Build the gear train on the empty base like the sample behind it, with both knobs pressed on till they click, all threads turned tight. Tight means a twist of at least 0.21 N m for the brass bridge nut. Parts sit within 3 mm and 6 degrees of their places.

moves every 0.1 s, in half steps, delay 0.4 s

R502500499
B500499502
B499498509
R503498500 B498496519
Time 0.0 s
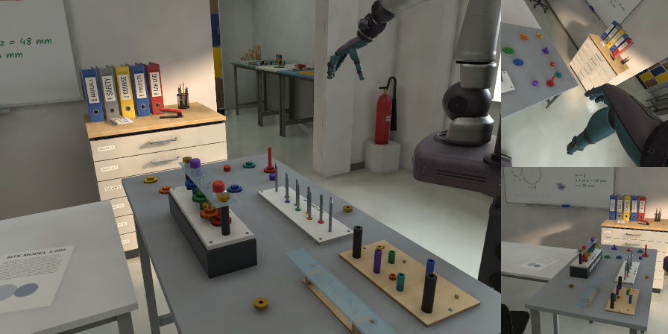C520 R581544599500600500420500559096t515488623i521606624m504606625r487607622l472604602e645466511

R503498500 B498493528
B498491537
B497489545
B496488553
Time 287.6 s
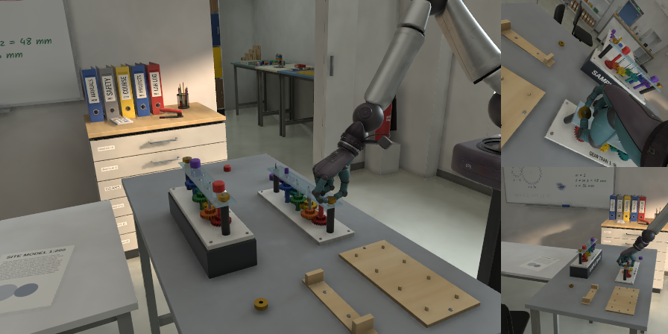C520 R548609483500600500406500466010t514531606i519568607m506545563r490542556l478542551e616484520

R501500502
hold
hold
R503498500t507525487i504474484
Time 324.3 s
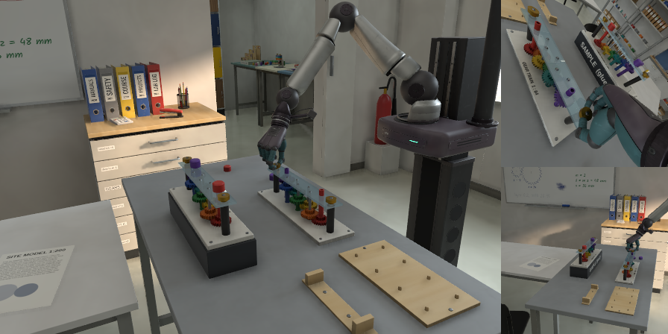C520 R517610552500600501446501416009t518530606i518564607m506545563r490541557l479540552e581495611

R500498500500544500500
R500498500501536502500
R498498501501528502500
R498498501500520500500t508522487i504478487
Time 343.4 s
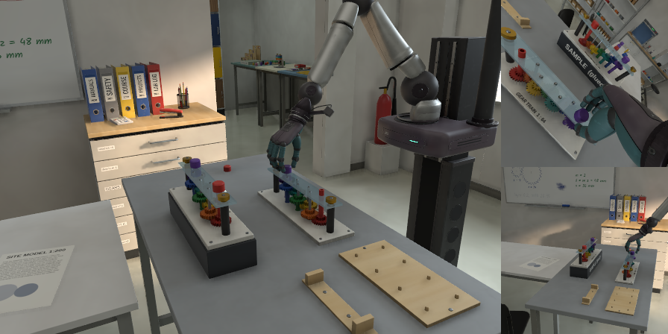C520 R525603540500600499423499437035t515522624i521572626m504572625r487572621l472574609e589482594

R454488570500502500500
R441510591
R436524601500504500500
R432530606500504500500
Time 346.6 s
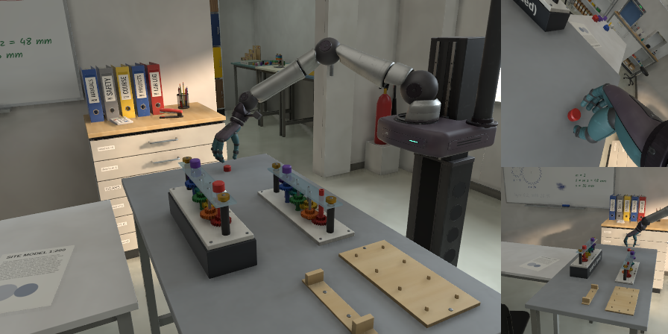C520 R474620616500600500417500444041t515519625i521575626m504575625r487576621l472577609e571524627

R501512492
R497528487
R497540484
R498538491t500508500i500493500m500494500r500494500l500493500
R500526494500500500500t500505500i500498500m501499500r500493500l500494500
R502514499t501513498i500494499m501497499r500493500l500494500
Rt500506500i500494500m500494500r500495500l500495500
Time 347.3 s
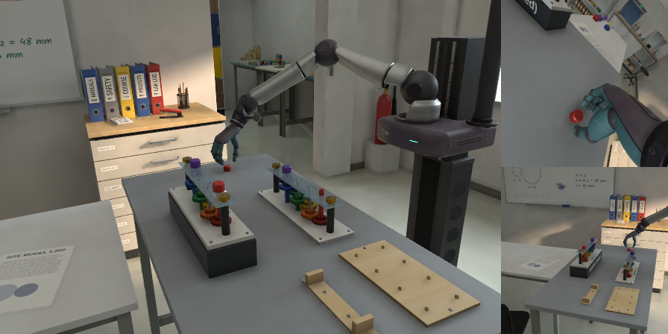C520 R473624614500600500417500444041t515519625i521575626m504575625r487576621l472577609e570527627

Ri500495500m500495500r500496500l500495500
R503498497t500497500i500501500m500496500r500496500l500495500
Rt501506498i500497499m500500499r500496500
Rt502517495i499492498m500498499
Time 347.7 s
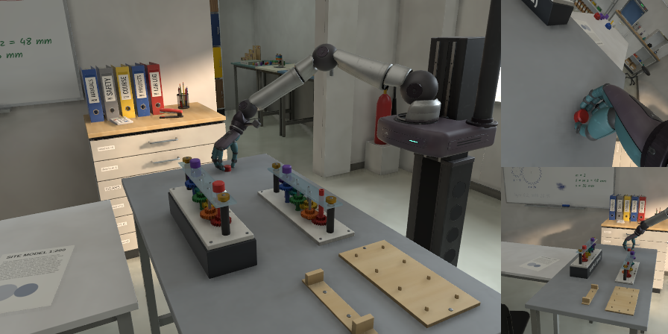C520 R473628614500600500417500444026t515529624i521569625m504571625r487568621l472570609e569530627

R502494499t502520494i499490497m500497498
R503474497t501517495m500495498
R506450495t501515495i500489497
R518430477502498499500
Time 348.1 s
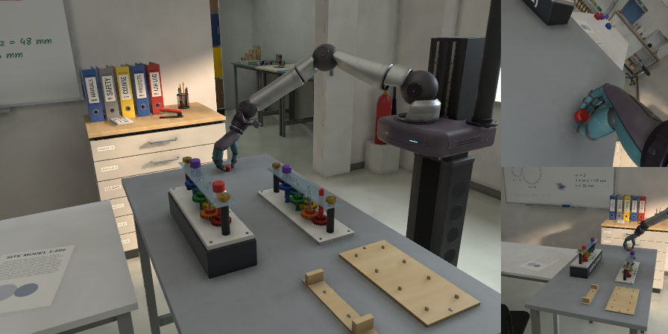C520 R473628614500600500417500444024t516529624i521568625m504569625r487563621l472565609e569530627

R528426456
R543436427500498497500
R555448407502498496500
R565458396
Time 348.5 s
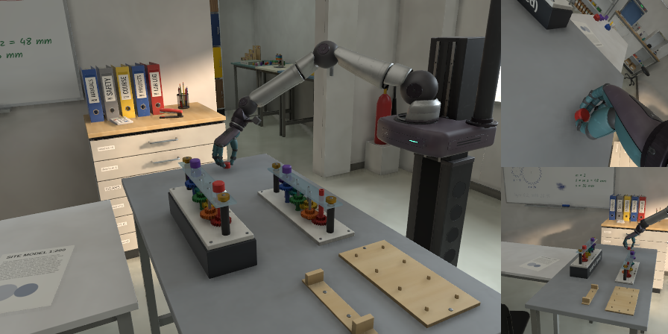C520 R474621613500600500417500444023t516531624i522568625m504569625r487563621l472565609e570524626

R566462392502498496500t501518494i499487497m501494498
R566464392502498496500t501520493i499486496m501493498
R565464391502498496500t501521492i499485496
R566464392502498496500m500492498
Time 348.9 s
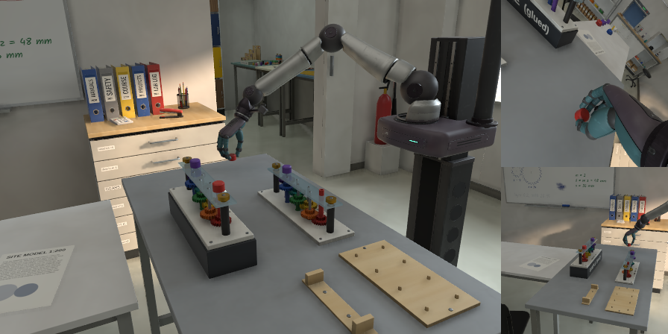C520 R482611598502600501418503443022t516531623i522568625m504569625r487563621l472565609e575509620

R566464392502496496500
R566464392505496496500t502521493
R566466392
R567468389502498496500
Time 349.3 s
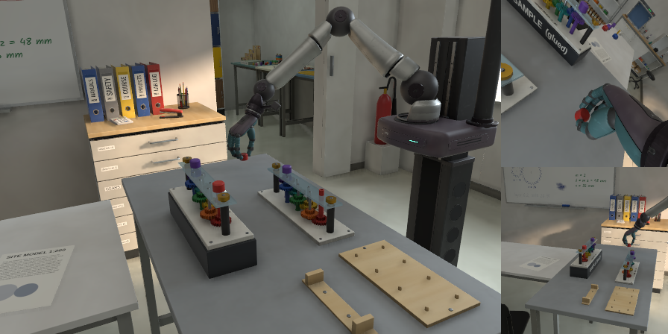C520 R494605579504600503419505442022t515532623i522568625m504569625r487563621l472565609e579496610

R566470392502498496500
R566472392503498495500
R565472391
R567476389502496496500
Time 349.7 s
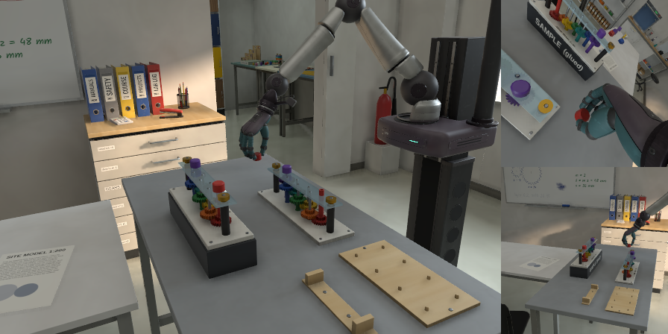C520 R506599559506600505420508441022t515531624i522568625m504569625r487563621l472565609e585486597

R568480391502496496500
R568484391502496496500
R567486389503498497500
R567486389503498497500
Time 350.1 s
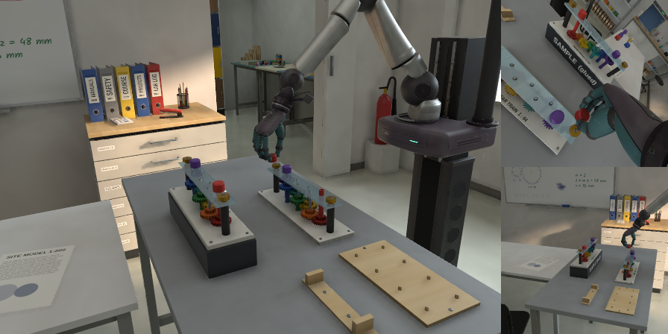C520 R517594539509599507421511440022t515531624i522568625m504569625r487563621l472565609e591479582

R567486389503498497500
R568490391503498495500
R566494392
R558508407502498496500
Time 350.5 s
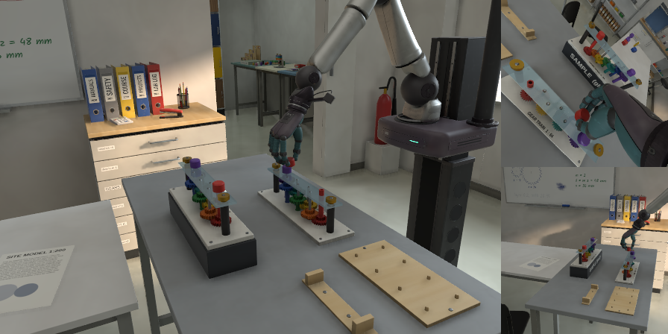C520 R529592519511599508422514439022t515531624i522568625m504569625r487563621l472565609e598476568

R546524427
R528538458502498499500
R515542480
R505530496
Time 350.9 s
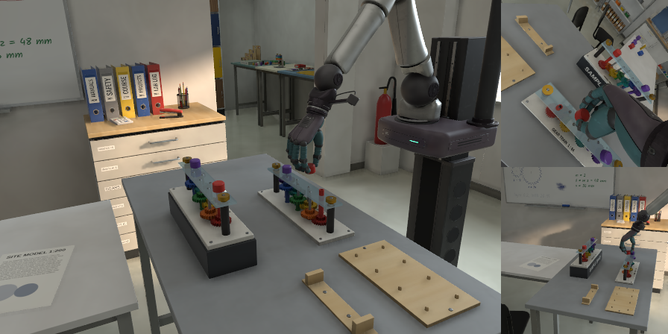C520 R541591500513599510423517438022t515531624i522568625m504569625r487563621l472565609e604475555

hold
hold
hold
hold
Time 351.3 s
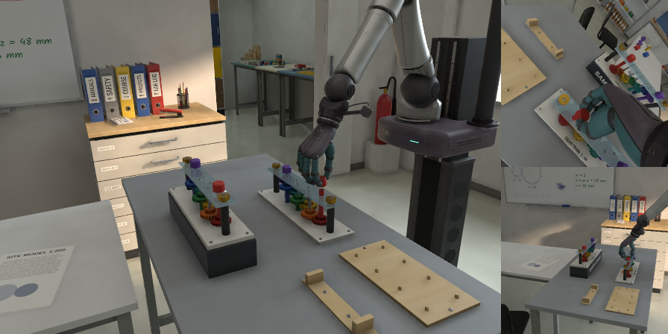C520 R545598494514598511424518438022t515531624i522568625m504569625r487563621l472565609e603478548

hold
R500498503
R500500506
hold
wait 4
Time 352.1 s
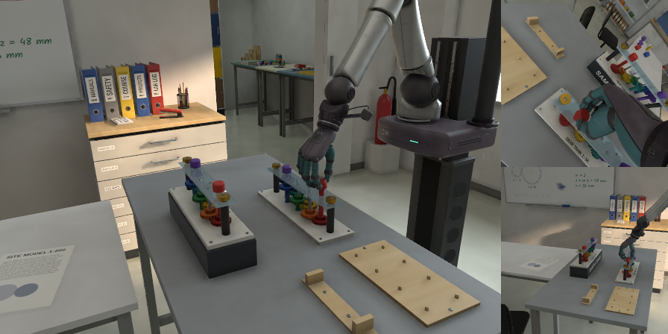C520 R544598494513598511424518438022t515531624i522568625m504569625r487563621l472565609e602478548

hold
R500498503498500501500
R501502502498500504500
R503506503
R503510503
R502508506
R506506508
R508502509497500505500
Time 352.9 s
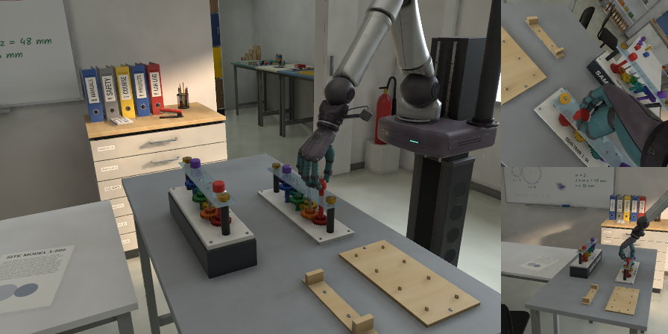C520 R544599494512599511424516438022t515531624i522568625m504569625r487563621l472565609e602478548

R511500509490500513500
R508500509486500517500
R509500508483500520500
R506502508486500517500t503520493i498484495m501491497
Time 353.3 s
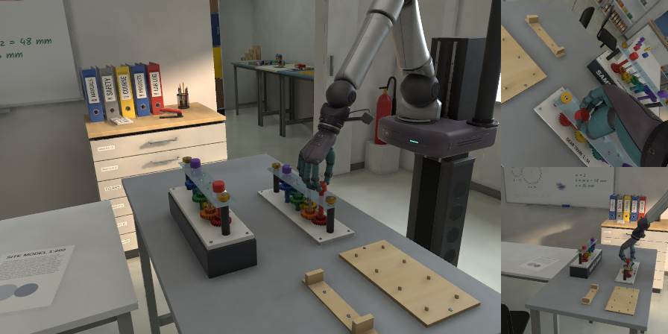C520 R545601495512599510424516438022t515531624i522568625m504569625r487563621l472565609e602478547

R504504505
R501508502
R501512502
R501510502
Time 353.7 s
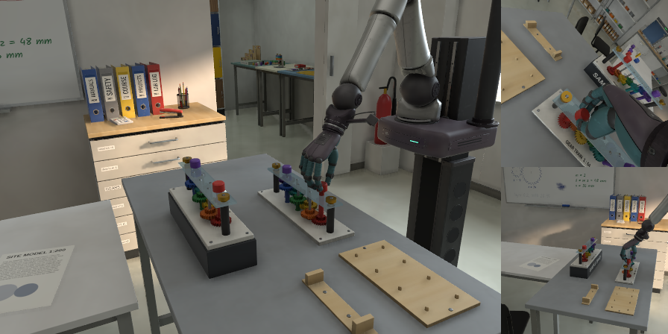C520 R546601495501600502423502437022t515532624i522568625m504569625r487563621l472565609e605477548

R500506503
hold
Rt501520493m501492497
hold
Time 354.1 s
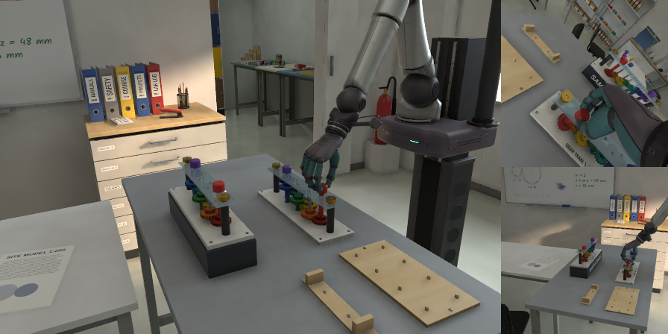C520 R546603495498600500423499437022t516531624i520568625m504568625r487563621l472565609e604478546

hold
Rt500512497i500491498m500496499
Rt500501500i500499500m500499500
Rt500498500i500502500m500502500r500502500l500502500
Rt500497500i500504500m500504500r500505500l500504500
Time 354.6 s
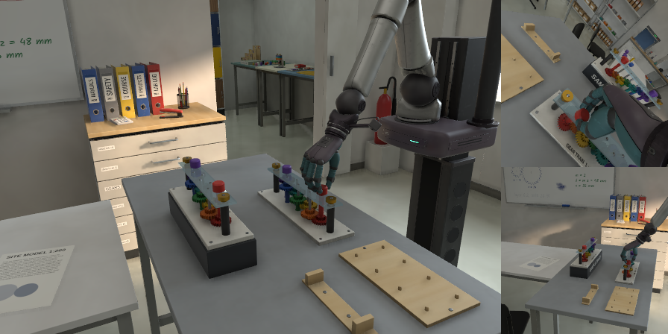C520 R546603495498600500423498437022t516531624i520568625m504568625r487563621l472565609e604478546

Rl500504500
Rl500503500
R501498502t500496500i500499500m500499500r500504500l500505500
Ri500499500r500504500
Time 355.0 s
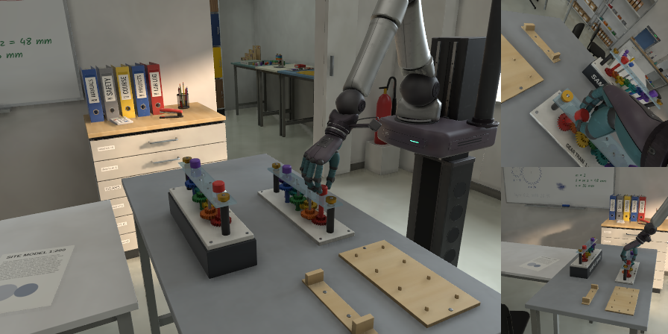C520 R546603496498600500423499437026t516529624i521569625m504570625r487563621l472566609e604478546

R501496502t499496500
R500492503
R500488503
R500480503
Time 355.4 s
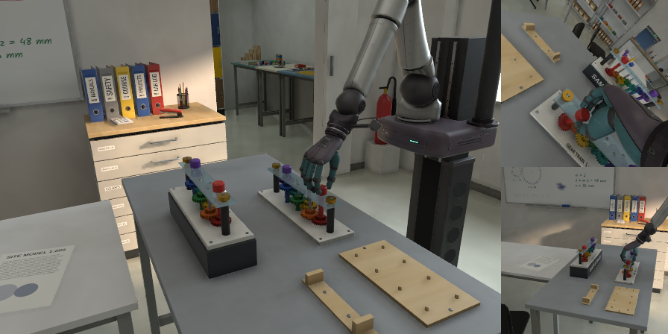C520 R546603495498600500423499437031t516526624i521571625m504572625r487569621l472571609e604478546

R503478503t500511500i500489500m500490500r500490500l501489500
R503480503t500505500i500497500m500499500r500494500l501494500
R503486503t500502500i500497500m500497500r500498500l501497500
Rt500504500i500495500r500495500l500496500
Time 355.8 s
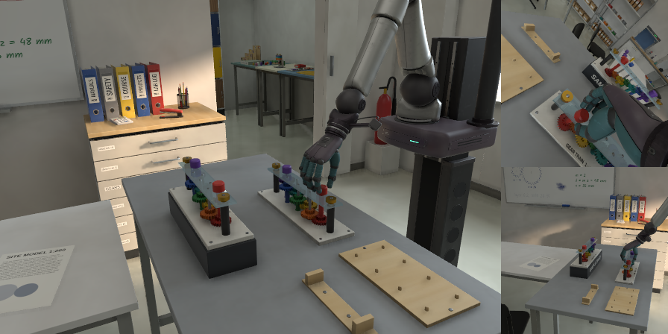C520 R546602495498600500423499437033t515523624i521571625m504571625r487571621l472573609e605478547

R501500502t500504500i500494500m500499500r500495500
R500510503i500494500m500501500
R500520503i500497499m500499500
R501526504t501511497i500493498m500496499
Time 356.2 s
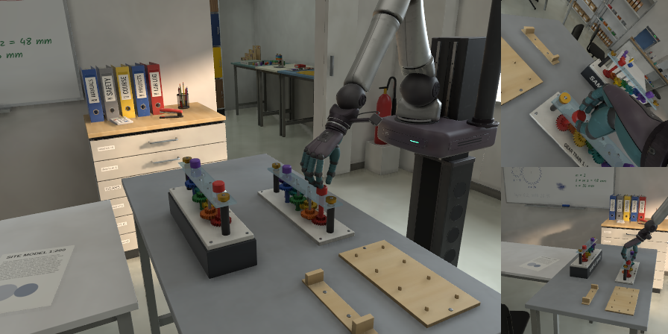C520 R546599496498600500423499437024t515528624i521566626m504567625r487566621l473567609e606476548

R504532505t502520493i500489496m500493498
R506538508r500497500l500497500
R508542509t501512496i499493498m500498500
Rt500506498i499496499m500502501
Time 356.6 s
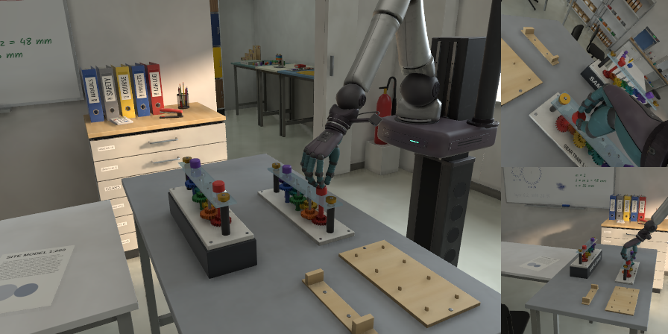C520 R545600495497600499423497437015t515532624i521559625m504566625r487560621l472562609e605477547

R508530509t500504499i500498500m500503501r500500501l500500501
R506506510t500498500i500503501m500506502r500506501l500506501
R506490510t500491501i500510501m500509502r500512500l500510500
R504488507t500488501i500512501m500509501r500513499l501510500
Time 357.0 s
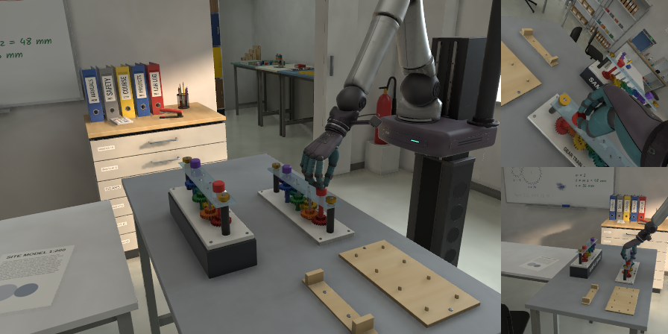C520 R545600495496600497423495437010t515535624i521558625m504561624r487558621l472560609e605478547

R504494505i500511500l501509499
R501502502i500506500
R503512503i500501500
R501520502l499501500
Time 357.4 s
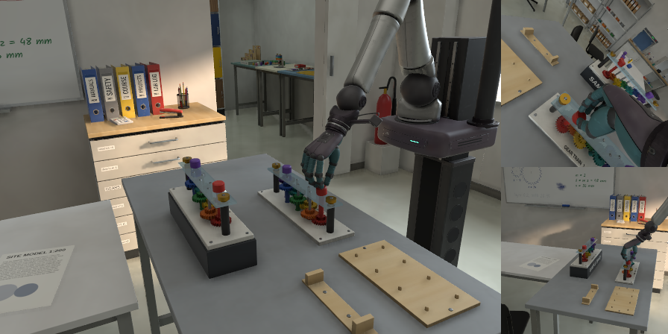C520 R545599495498600499423498437020t515530624i521564625m504567625r487565622l472567610e606477548

R501522504t500507500i500495500m500495500r500496500l499495500
R501516504t500506500i500494500
R501508504i500494500m500495500r500496500l500495500
R503504503i500498500m500499500r500494500l501496500
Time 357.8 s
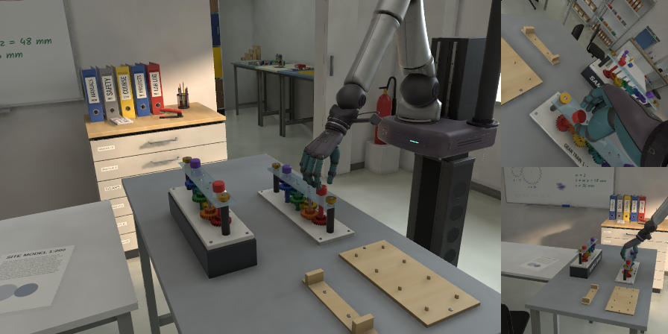C520 R546600495498600500423499437034t515523624i521572626m504571625r487572621l473573609e605477547

Rt501510497i500495498m500498499
Rt502520494i500490497m500495498
Rt502524491i500487496m500493497l500499500
Rt502522492
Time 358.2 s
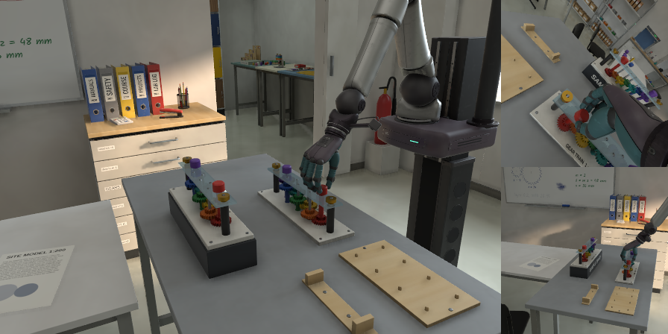C520 R545603495498600500423498437025t515528625i521568626m504568626r487568621l472568609e604478546

Rt501512497i499492498m501496499
Rt500499500i499499500m500499500
Rt500497500i499502500m500502500r500502500l500503500
Rt500496500i500503500m500503500r500504500l500504500
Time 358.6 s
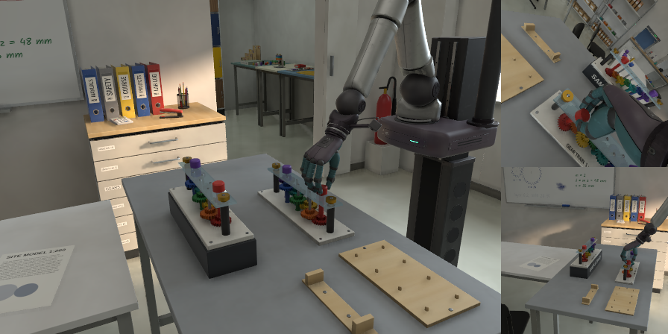C520 R546603495498600500423498437022t516531623i522568625m503569625r487563621l473566609e604478546

hold
hold
R500496503t500498500m500499500r500504500l500504500
R500492503t500497500r500504500l500504500
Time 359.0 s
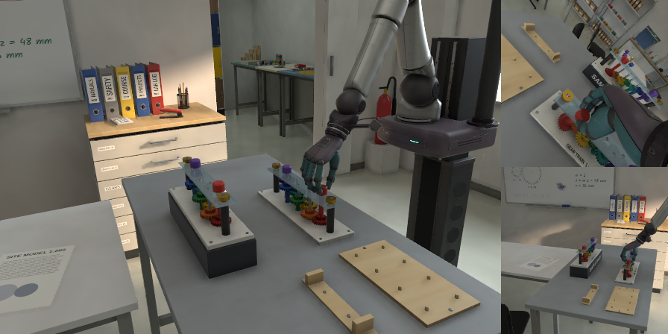C520 R546603495498600500423498437026t515529624i521569626m503570625r487564621l473567609e604478546

R501486502
R501480502t500497501r500502500
R503478503t500510501i500489500m500490500r500489500l500489500
R501480504t500504500i500497500m500499500r500495500l500495500
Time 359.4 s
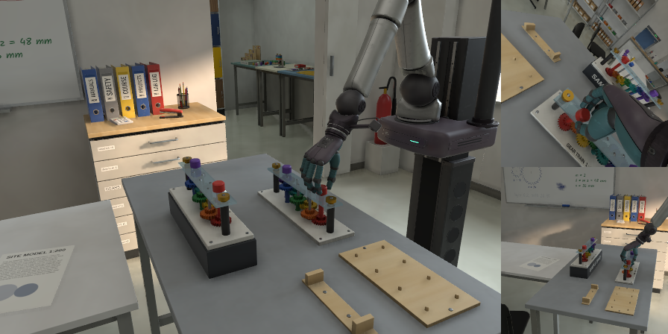C520 R546603496498600500423499437030t515526624i521571625m504572625r487568621l473571609e604478546

R501486504t500503500i500497500m500497500r500498500l500497500
R500492503t500502499i500498499m500499499r500495500l500495500
R501500502t500509498i500493499m500495499r500495500l500495500
R501512502t500503500i500496500m500497500r500497500l500497500
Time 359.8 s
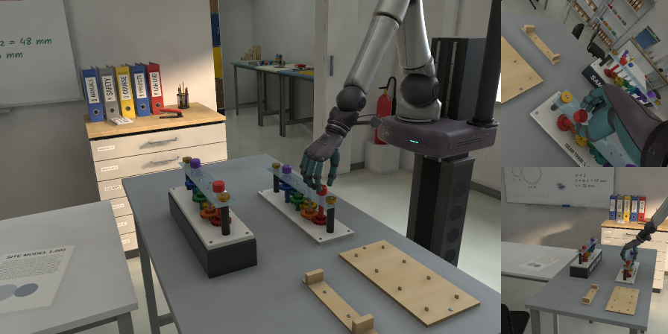C520 R546600496498600500423498437024t515528625i521566626m504567626r487566622l472568609e606477548

R501524502t500502500i500496500m500496500r500498500l500499500
R503530503t500500501i500502500m500497501
R505538506t500499500i500502500
R508546506t500498500
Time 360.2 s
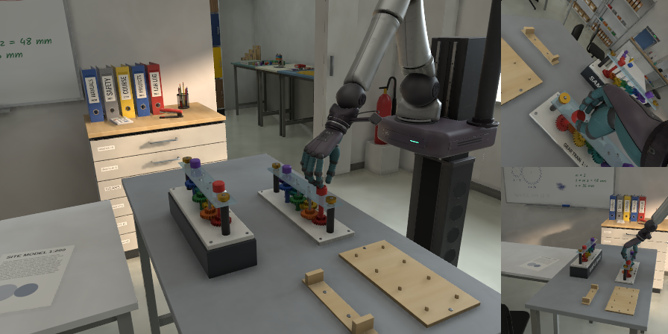C520 R546599496498600500423499437015t515534623i521562625m504564625r487561622l472562609e606477548

R509552508
hold
R511534509t500492500i500508500m500513504r500512500l500510500
R511504509t500491500m501516505
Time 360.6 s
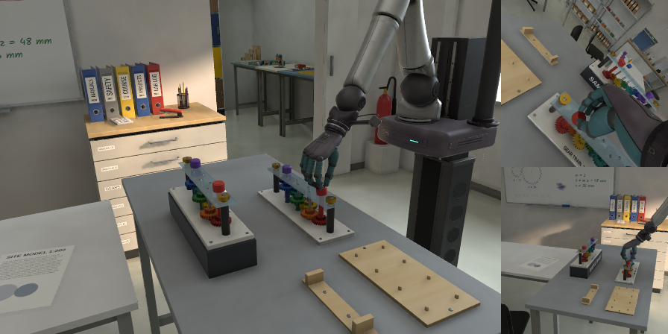C520 R545601495496600498423496437015t515531624i521562625m504561623r487560622l472562609e605478546

R509484508t500490501i500507500m501518506l500510500
R507480505t500496500m501516506l501505500
R503488503t500501500m500508503
R501500504m500497500
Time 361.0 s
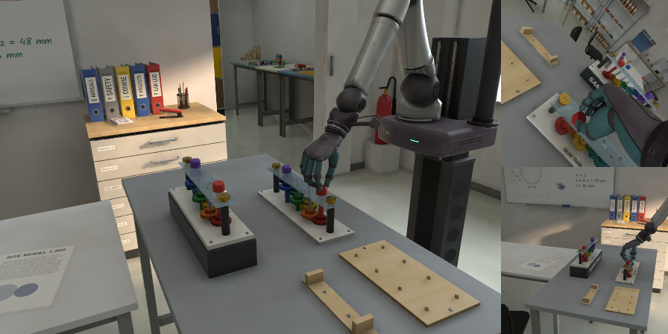C520 R545601495496600499423496437022t515527624i521566625m504562620r487565622l472567609e605478546

R501510504m499494499
R503520503m499494499
R501522502t500504500i500496500m500489499r500495500l500496500
R501516502m500494499
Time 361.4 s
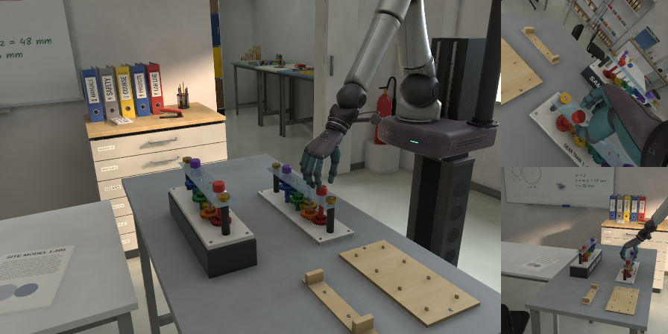C520 R546599495498600500423498437039t515521624i521571625m505578627r487571622l473574609e606477548

R500508503i500496500m500500499r500495500l500496500
Rt500503500i499500500r500495500l500495500
R504502505t500503500i500501500l500495500
Rt500503500
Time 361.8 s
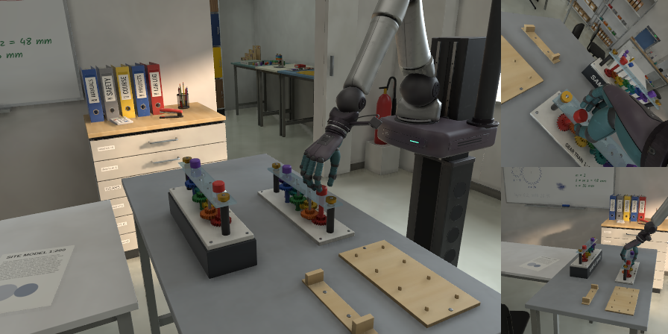C520 R546602495498600500423499437031t515524624i521570625m504570626r487569622l473572609e604478546

Rt499504500m500501500
Rt500501499i500497499m500500501r500502500l500501500
Rt500508498i499493499m500498500
Rt501511496i499492498m500496499
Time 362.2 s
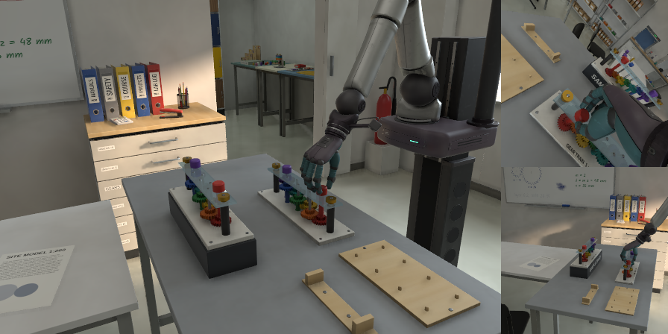C520 R546603495498600500423498437028t516527624i521570626m504571625r487563622l473566610e604478546

Rt501508498i499494499m500497499
Rt501510497i500493498
Rt501512497i500491498m501497499
Rt501513496i500490498m501496499
